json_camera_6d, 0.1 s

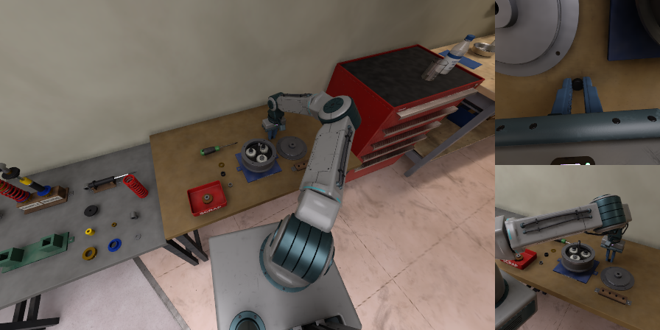R 131 -155 1045, -1 57 82, -92 32 -23, 15. Base. Head -12 55. Camera 797, 0 -57 -82
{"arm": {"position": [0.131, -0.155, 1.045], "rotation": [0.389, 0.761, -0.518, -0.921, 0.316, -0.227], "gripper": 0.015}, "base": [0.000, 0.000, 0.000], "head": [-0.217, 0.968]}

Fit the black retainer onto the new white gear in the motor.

{"arm": {"position": [0.127, -0.168, 1.009], "rotation": [0.389, 0.761, -0.518, -0.921, 0.316, -0.227], "gripper": 0.000}, "base": [0.000, 0.000, 0.000], "head": [-0.216, 0.968]}
